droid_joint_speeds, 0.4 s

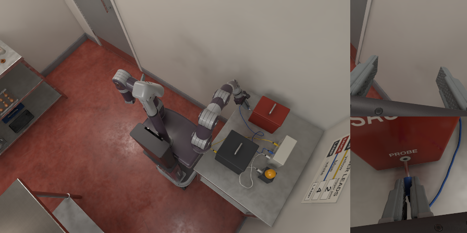R joints -7 28 60 46 132 -61 125, 510 -281 53, 1 -65 -76, -100 -3 2, 13. L joints 102 0 54 124 -71 -75 -161, 205 489 178, 83 50 -26, 56 -78 28, 94. Torso joints 697. Base. Camera -250 -379 1451, 26 31 -91, 60 -79 -10

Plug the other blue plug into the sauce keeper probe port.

[0.05, -0.02, 0.01, 0.01, -0.02, 0.03, -0.02, 1.00, 0.00, 0.00, 0.00, 0.00, 0.00, 0.00, 0.00, 0.00, 0.000, 0.000, 0.000, 0.000]
